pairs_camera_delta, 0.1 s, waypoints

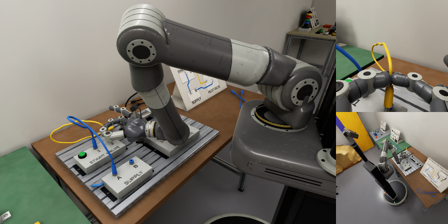R -243 56 848, -97 -4 23, 22 -48 85, 0, tips 0 -13 159, 30 94 176, 0 8 161, -30 94 177. Base. Camera 590, -1 -87 -50

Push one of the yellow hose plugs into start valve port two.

position x=+0 y=-2 z=-1 thumb thumb_x=+0 thumb_y=+16 thumb_z=-10 middle middle_x=+0 middle_y=-24 middle_z=-18
